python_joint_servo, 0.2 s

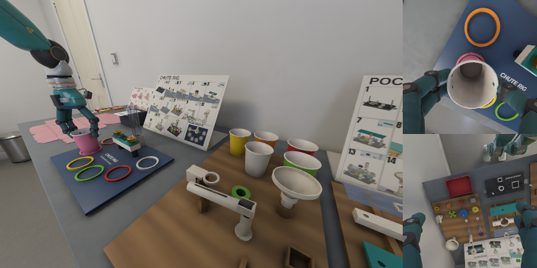R joints 99 104 -54 124 125 -107 -39, 285 -332 370, 0 0 -100, 0 100 0, 126, tips 0 -75 146, 12 74 147, -12 74 147. L joints 49 125 -93 100 -56 43 -79, 176 655 84, 2 0 -100, 64 -77 1, 58, tips 0 42 146, 12 -32 147, -12 -32 147. Torso joints 480. Base. Head 46 24. Camera 172 66 268, 64 66 -41, 72 -70 0
right.servo_j([1.730, 1.809, -0.947, 2.171, 2.175, -1.860, -0.677])
right.gripper.move(0.126)
right.move_thumb(0.000, -0.075, 0.146)
right.move_index(0.012, 0.074, 0.147)
right.move_middle(-0.012, 0.074, 0.147)
left.servo_j([0.859, 2.179, -1.627, 1.746, -0.975, 0.748, -1.384])
left.gripper.move(0.058)
left.move_thumb(0.000, 0.042, 0.146)
left.move_index(0.012, -0.032, 0.147)
left.move_middle(-0.012, -0.032, 0.147)
torso.move(0.480)
base.move(0.000, 0.000, 0.000)
head.move(0.800, 0.419)

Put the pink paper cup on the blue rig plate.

left.servo_j([0.856, 2.173, -1.630, 1.745, -0.975, 0.740, -1.383])
left.gripper.move(0.055)
left.move_thumb(0.000, 0.041, 0.146)
left.move_index(0.012, -0.031, 0.147)
left.move_middle(-0.012, -0.031, 0.147)
